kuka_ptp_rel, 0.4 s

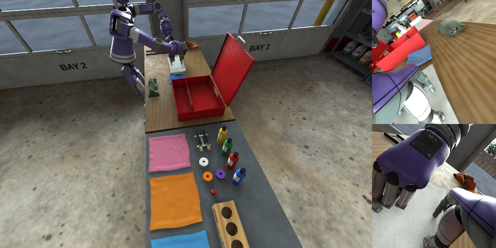R joints 76 31 -86 65 112 -54 -72, 498 -85 885, 0 2 -100, 1 100 2, 27, tips 15 17 124, 15 76 125, 7 44 74, -10 40 66. L joints 109 1 -147 88 32 10 61, 392 -83 885, 0 -3 -100, 0 100 -3, 28, tips 15 -17 124, 15 -76 126, 6 -44 74, -10 -40 66. Torso joints 520. Base. Camera 277 -1669 1734, 10 64 -76, 98 -18 -2

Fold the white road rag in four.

R: PTP_REL {A1 -0.58, A2 -0.34, A3 0.14, A4 -0.69, A5 -0.05, A6 0.20, A7 -0.61}
L: PTP_REL {A1 -0.72, A2 0.02, A3 0.07, A4 -0.44, A5 -0.10, A6 -0.15, A7 -0.33}
L: GRIP(27.6)
